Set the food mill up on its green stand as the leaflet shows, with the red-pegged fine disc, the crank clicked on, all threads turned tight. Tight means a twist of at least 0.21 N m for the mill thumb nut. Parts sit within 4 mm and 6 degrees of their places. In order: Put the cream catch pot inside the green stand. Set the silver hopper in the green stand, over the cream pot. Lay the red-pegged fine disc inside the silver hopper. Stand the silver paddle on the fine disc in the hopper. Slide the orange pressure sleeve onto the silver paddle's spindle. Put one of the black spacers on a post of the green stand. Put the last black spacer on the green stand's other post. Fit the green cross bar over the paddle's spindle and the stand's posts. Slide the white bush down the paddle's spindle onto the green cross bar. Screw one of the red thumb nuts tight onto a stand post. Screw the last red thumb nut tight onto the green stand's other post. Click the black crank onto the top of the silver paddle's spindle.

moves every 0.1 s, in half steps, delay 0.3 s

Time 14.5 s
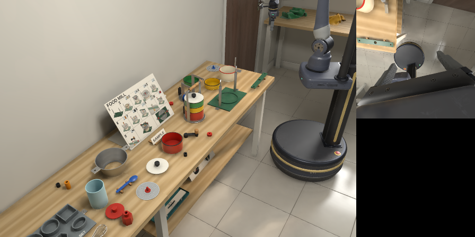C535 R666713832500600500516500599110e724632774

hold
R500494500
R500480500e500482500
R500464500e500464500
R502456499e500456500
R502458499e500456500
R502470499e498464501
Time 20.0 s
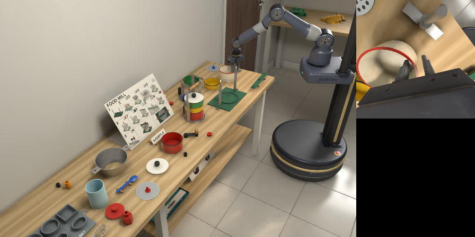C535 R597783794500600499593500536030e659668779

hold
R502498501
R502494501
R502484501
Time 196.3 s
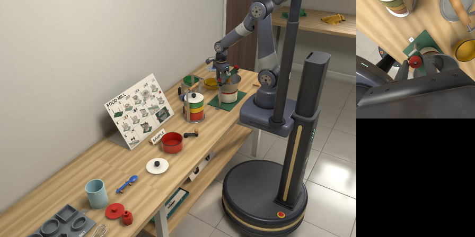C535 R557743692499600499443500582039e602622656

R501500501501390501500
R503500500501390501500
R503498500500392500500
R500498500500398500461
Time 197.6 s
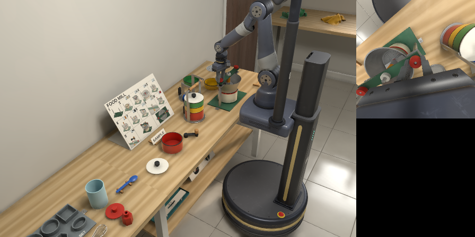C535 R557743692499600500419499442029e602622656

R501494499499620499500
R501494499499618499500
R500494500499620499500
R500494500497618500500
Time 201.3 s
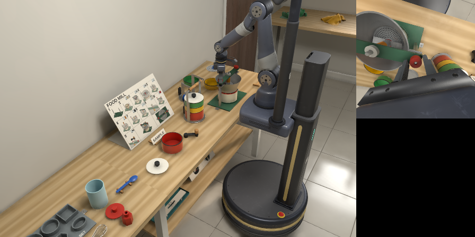C535 R557743692500600500502500400039e602622656

R503500500500380503500
R501498501500382500500
R500498500501378499500
R500500500500380500500
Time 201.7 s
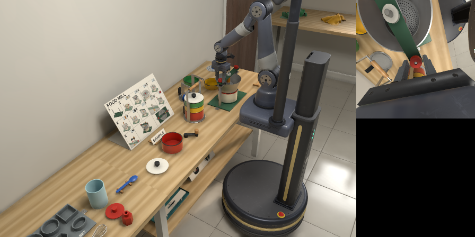C535 R557743692499600500579500439039e602622656

R501500499500380500500
R501500501501380501500
R501500501501382501500
R501498499500384500500
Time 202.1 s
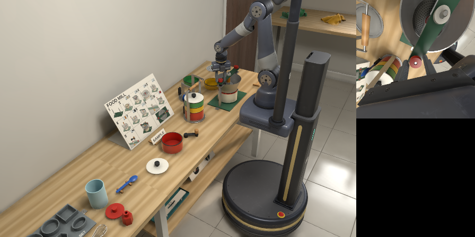C535 R557743692500600499597500524039e602622656

R501498499500382500500
R501500501500382500500
R501500501500380500500
R500500500501380501500
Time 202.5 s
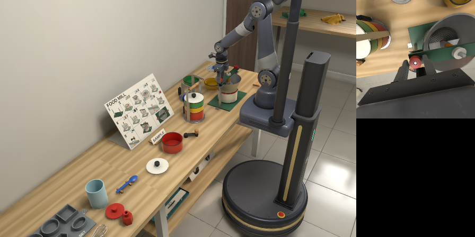C535 R557743692499600500541501591039e602622656

R500498500501380501500
R503498500500380500500
R501500501500380500500
R500500500501382501500
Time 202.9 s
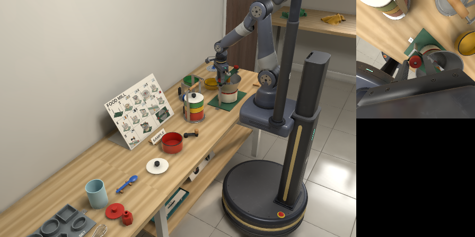C535 R557744692499600500455500589039e602622656

R500498500501382501500
R503498500500382500500
R501500501500380500500
R500500500501410501461
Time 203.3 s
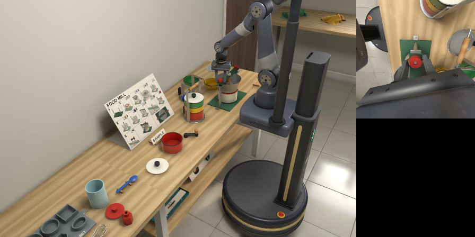C535 R557743692499600500402499519039e602622656

R500500500501456501500
hold
hold
hold
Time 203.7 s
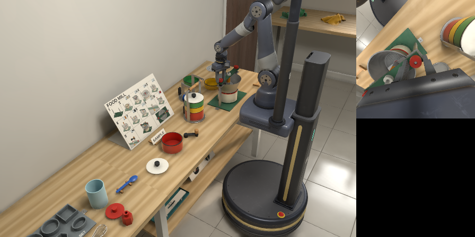C535 R557743692499600500419499442034e602622656

hold
R503498500499550499500
R503496500499600499500
R503494500499616499500
R503494500499620499500
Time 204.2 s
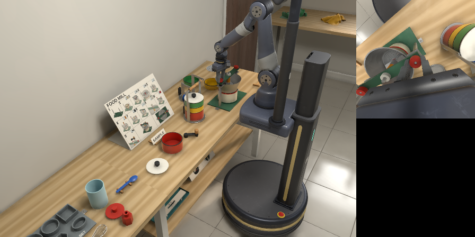C535 R557743692499600500422499437029e602622656

R501494499499618499500
R501494499499618499500
R500492500497618500500
R500492500497620500500
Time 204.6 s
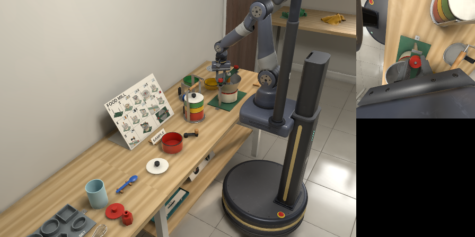C535 R557743692499600500400499503029e603622656

R500492500499620499500
R500492500499620499500
R500492500497620500500
R501492501499620501500
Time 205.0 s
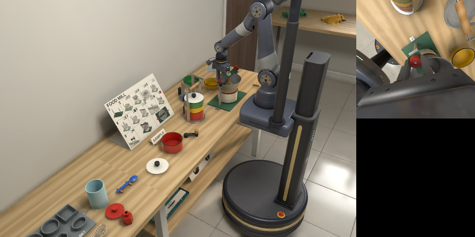C535 R557743692499600500440500580029e602622656

R501492501499620501500
R501492501499618501500
R501492501499620501500
R501492501499618501500
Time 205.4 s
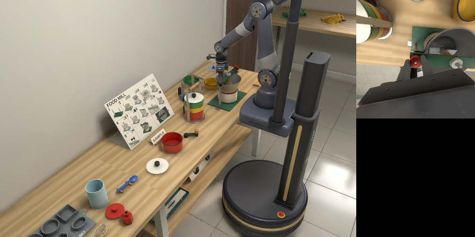C535 R557744692500600500536500593029e602622656

R501492501499622501500
R501492501499622501500
R501492501499620501500
R501492501499620501500
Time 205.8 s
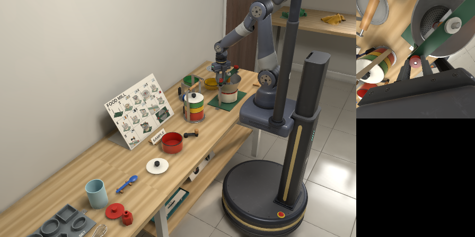C535 R557744692500600500595500531029e602622656

R501492501499620501500
R501492501500618500500
R501492501499620499500
R501492501497622500500
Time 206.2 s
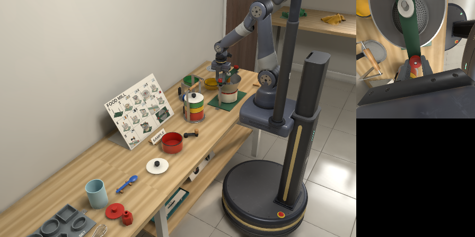C535 R557744692499600500583500444029e602622656

R501492501500618500500
R503492500500608500500
R503492500500568500500
R503492500500526500500
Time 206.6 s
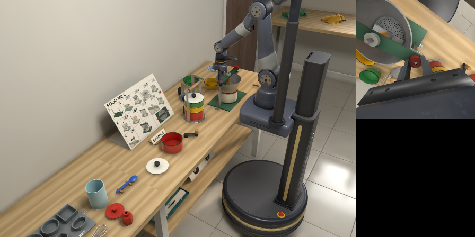C535 R557744692499600500506500400029e602622656

hold
hold
R503492500500500500510
hold
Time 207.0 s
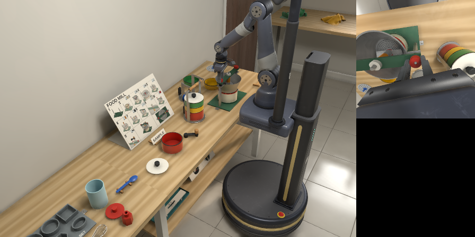C535 R557744692499600500455500411029e602622656

hold
hold
R500500500499492499500
R500502500500452500500
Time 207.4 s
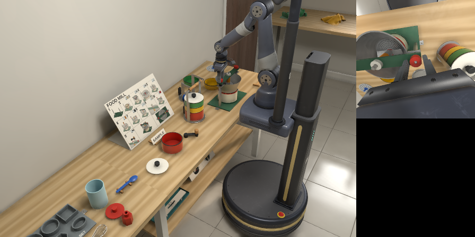C535 R557743692499600500455500411039e603622655

R503506500500410500500
R503504500500390500500
R500500500500390500500
R500498500500386503500
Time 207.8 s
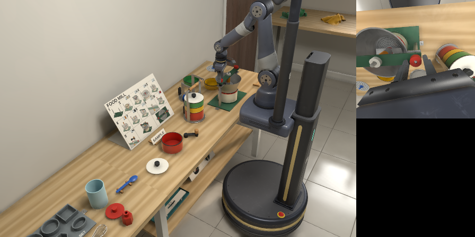C535 R557743692499600500469500405039e603622656

R503500500499388501500
R503500500500390500500
R500500500501388501500
R500498500501388501500
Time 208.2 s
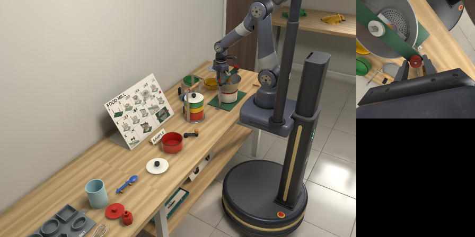C535 R557743692500600500541500409039e602622656

R501498501500386500500
R501498501500388500500
R501500501501386501500
R501500499501388501500
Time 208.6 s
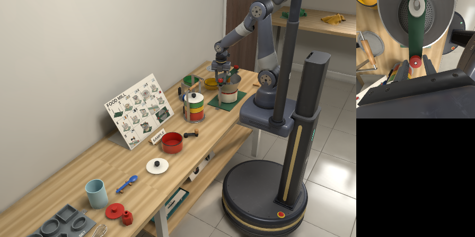C535 R557744692499600500595501469039e602622656

R501500499500394500493
R500498500500434500500
R501498501
R501500501500498500493
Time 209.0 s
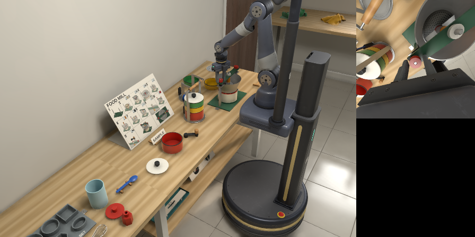C535 R557743692499600500580501560039e602622656

R503500500500500500500
R501500501
hold
R501500501500500500493
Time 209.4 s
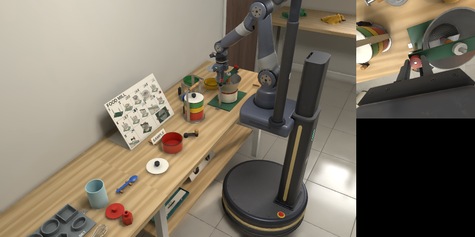C535 R557743692499600499559501581030e602622656

R501500501500500500504
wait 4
R501498501500548500500
R501498501500594500500
R501496501499610499500
R501494501499610499500
R501494501500614500500
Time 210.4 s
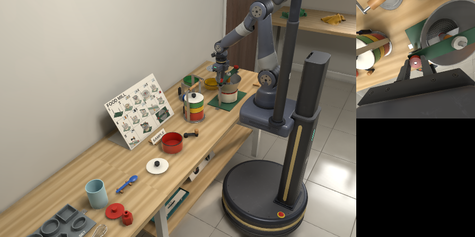C535 R557743692499600500577501564029e602622656

R501494501500612500500
R501494501500610500500
R501494501500612500500
R501494501500614500500
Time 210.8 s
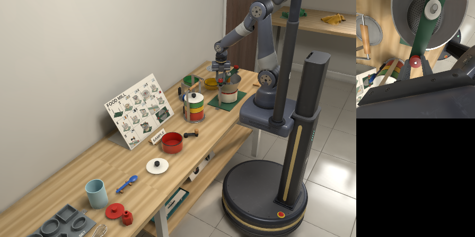C535 R557743692499600499599501485029e602622656

R500494500499614499500
R500494500499616499500
R501494501500614500500
R501496501500616500504
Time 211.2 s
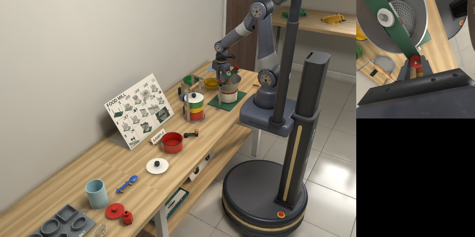C535 R557743692499600500555500416029e603622656

R501498501500606500500
R501498501500566500500
R501498501500526500500
hold
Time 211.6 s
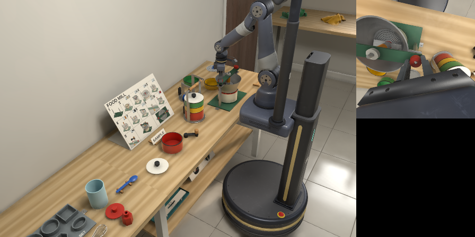C535 R557743692499600500475499403030e603622655

R501500501500500500504
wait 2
R501500501500504500500
R501500501500510500500
hold
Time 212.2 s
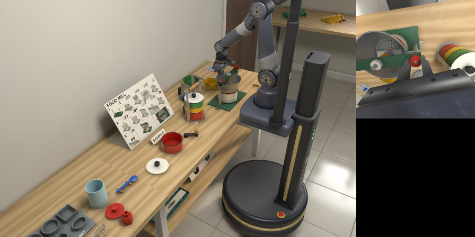C535 R557743692499600500455499411029e603622655

hold
R503462500500486500490
R499428496500468500522
R484414477500440500500
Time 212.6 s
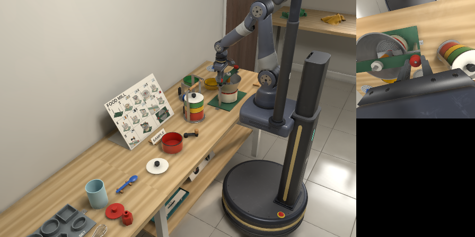C535 R557743692499600500452499412029e603622655

R470436454500420500500
R455468438499410499500
R447490429499408499500
R445500428500410500500
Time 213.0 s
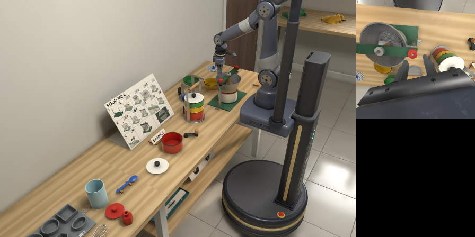C535 R554729688499600500482500402044e609620649

R444500426500406500500
R445500425499406501500
R443500425497408500500
R445500428499410499500
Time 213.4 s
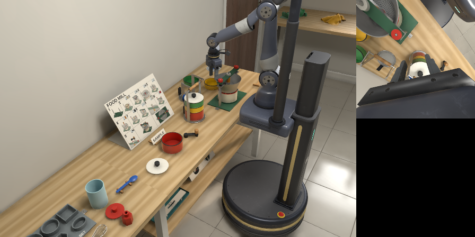C535 R543727673500600500548500412050e608620646

R444502426499408501500
R447500426499410501500
R445498425499408501500
R444500426499408501500
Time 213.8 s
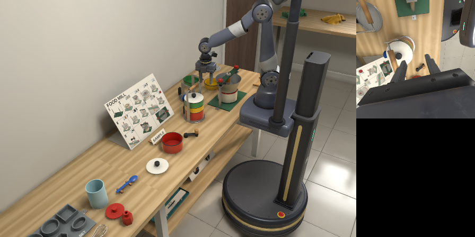C535 R530727656501600500594499465050e601621645

R444500426500408500500
R444502426500408500500
R445508428497410500500
R447520432497410500500
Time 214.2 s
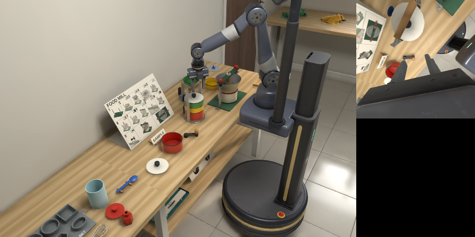C535 R518727640500600500594500533050e592624641

R447538432499408501500
R455568441499416501500
R466594452499428501500
R480612473500450500500
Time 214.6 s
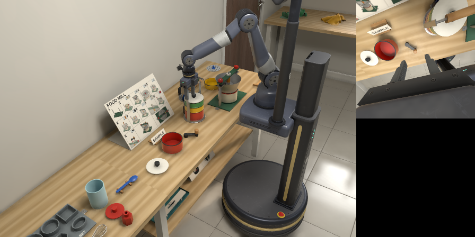C535 R507729626501600500559499580050e580629636

R492624488500468500500
R499622499499480501500
R501620501499486501500
R503598503499490501500
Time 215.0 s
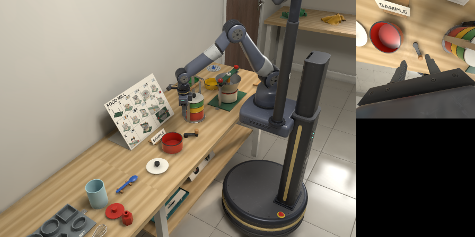C535 R498752615501600501508499600050e565639629

R503574500499492501500
R503534500
R501508501501498501500
hold
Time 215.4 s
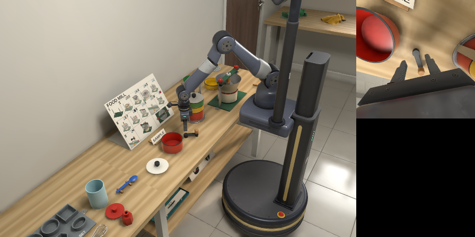C535 R498777615501600500497500600050e553651626

R503498500
R503502500
R507524502500502500500
R508544503500506500500
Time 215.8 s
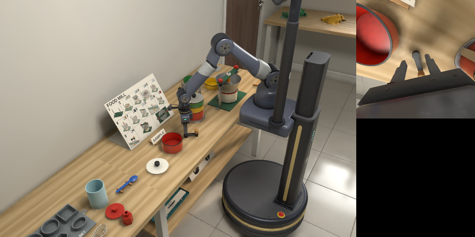C535 R498780615500600500495500600050e551654626

R506546503
R501536501
R501520501499500501500
hold
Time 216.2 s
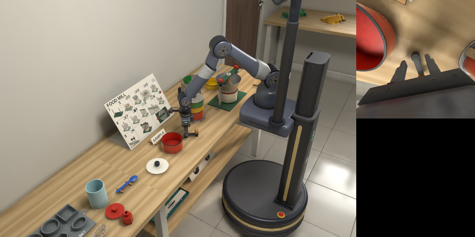C535 R499786615500600500498500600050e548657625

R503498500
hold
hold
hold
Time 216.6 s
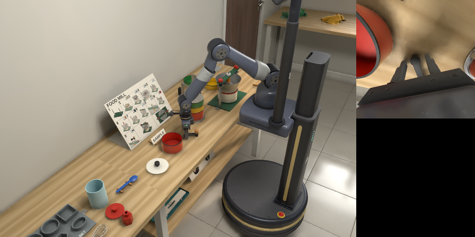C535 R499790615500600500498500600050e546660625

R501498501500500500460
R501498501500500500460
R503500500500500500460
R503500500500500500465
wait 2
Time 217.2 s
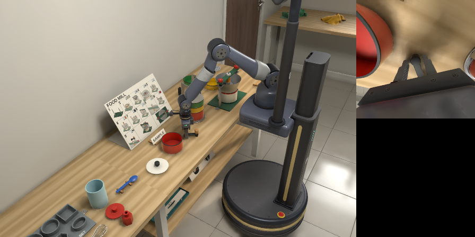C535 R499790615500600500498500600035e546660625

R501496501
R501490501
R501472501
R503444500500498500500
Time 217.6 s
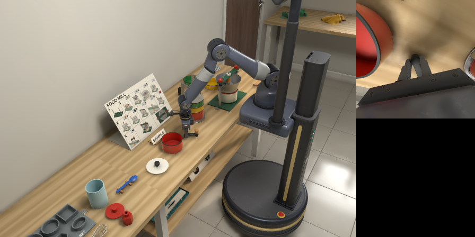C535 R499790615500600500498500600025e546660625

R506414503500494500500
R510392505500492500500
R528392518500488500500
R556406535500484500500
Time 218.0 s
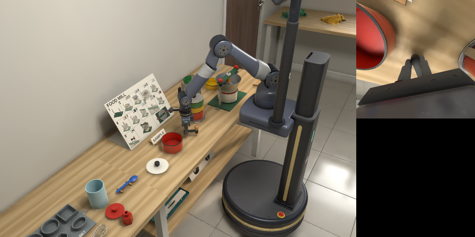C535 R499782615500600500497500600025e549656626

R579430549500482497500
R593450558500480497500
R599462564500480500500
R601464566500480500500
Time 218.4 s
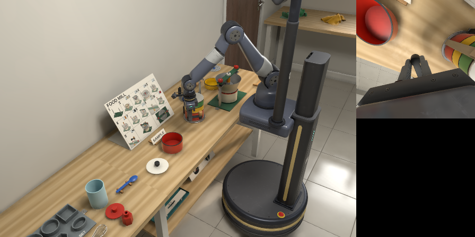C535 R508760620499600500486500599025e563640630

R599464566501480499500
R596464572501478499500
R590462577501476499500
R584462583501476499500
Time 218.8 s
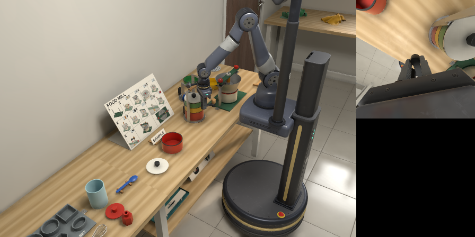C535 R526752632499600499473501596025e581628638

R575462588501478499500
R565462595501478499500
R558462602501476499500
R549462607501476499500
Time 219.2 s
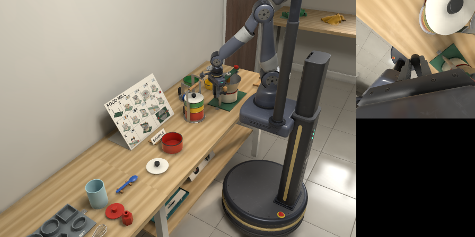C535 R547743651500600499455500589025e602621643

R541462613501476499500
R534462614501476499500
R528464617503476500500
R525464617503476500500
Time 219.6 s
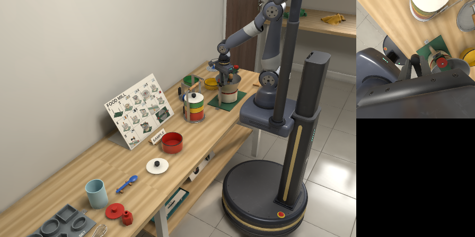C535 R559734673500600499440501580025e615619644

R525462620501476499500
R525464617501476499500
R520488594501482499500
R513526560501490499500
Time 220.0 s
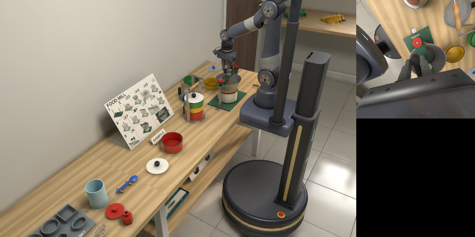C535 R565727695499600499428500570025e615619647

R504538527
R501522510501498501500
hold
R501498499500500500500
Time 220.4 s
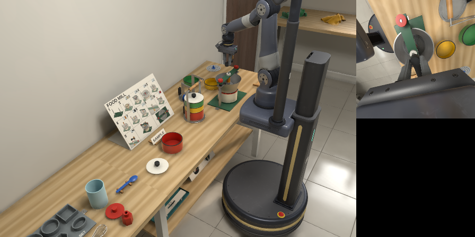C535 R570727715500600499420501559025e611621656

hold
R500500500
hold
hold
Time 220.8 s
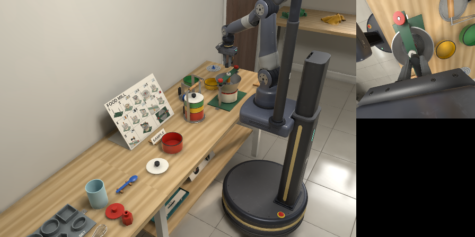C535 R570728715500600500419500559025e610621658

R500500500
hold
R500500500
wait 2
R510506496
R519516493500502500500
R519520493
R510522496
